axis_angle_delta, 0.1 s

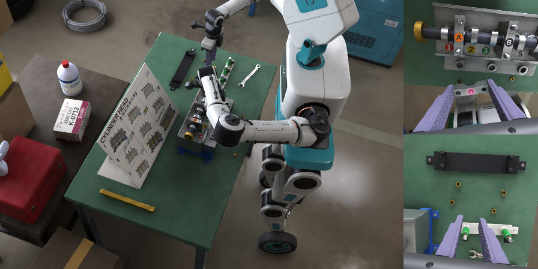R 420 -310 923, 0 0 -100, -35 -94 0, 32. L 361 51 984, -24 1 -97, -2 -100 -1, 67. Base. Camera 401 1168 2517, 1 -56 -83, -100 -8 4

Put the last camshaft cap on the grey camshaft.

right position: 0.0 0.0 0.0; rotation: 0.98 -0.22 0.02 0.1
left position: 1.4 -4.6 2.4; rotation: -0.03 -0.02 1.00 16.2; gripper: 5.7
base: 0.0 0.0 0.0
